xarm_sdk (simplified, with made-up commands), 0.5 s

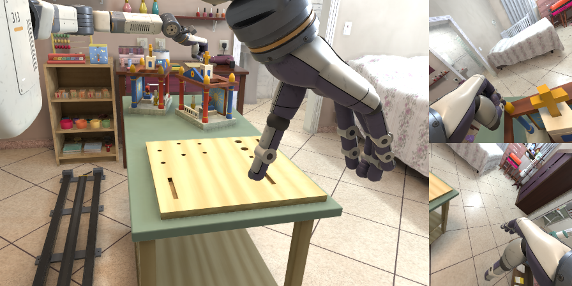R 483 -420 286, 0 0 -100, 100 0 0, 96, tips 15 -12 123, 21 106 124, 4 106 125, -13 107 122, -28 104 102. L 637 685 213, 33 9 -94, -80 -50 -33, 0, tips 21 -44 80, 18 -46 124, 6 -43 74, -10 -40 66, -22 -39 59. Base. Camera 294 -704 439, 26 89 -38, 96 -26 5
right.set_servo_cartesian([483.5, -419.6, 286.3, -180.0, -0.1, 90.0])
right.set_gripper_position(850)
right.move_thumb(14.9, -12.0, 123.1)
right.move_index(21.1, 105.6, 124.2)
right.move_middle(3.9, 106.3, 125.3)
right.move_ring(-12.6, 106.7, 121.6)
right.move_little(-28.1, 104.4, 102.2)
left.set_servo_cartesian([637.2, 685.3, 212.6, -160.4, -5.2, -60.0])
left.set_gripper_position(0)
left.move_thumb(21.4, -44.4, 80.0)
left.move_index(17.5, -45.7, 123.8)
left.move_middle(6.1, -43.4, 74.1)
left.move_ring(-9.9, -39.8, 65.9)
left.move_little(-22.4, -38.7, 59.4)
base.move(0.0, 0.0, 0.0)

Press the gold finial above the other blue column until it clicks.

right.set_servo_cartesian([483.8, -419.0, 286.6, -180.0, -0.1, 90.0])
left.set_servo_cartesian([639.6, 679.8, 258.1, -161.0, -4.9, -59.5])
left.move_thumb(22.0, -43.9, 80.3)
left.move_index(17.7, -46.7, 124.5)
left.move_middle(6.1, -43.4, 74.0)
left.move_ring(-9.9, -39.8, 65.8)
left.move_little(-22.4, -38.7, 59.3)
base.move(0.0, 0.1, 0.0)
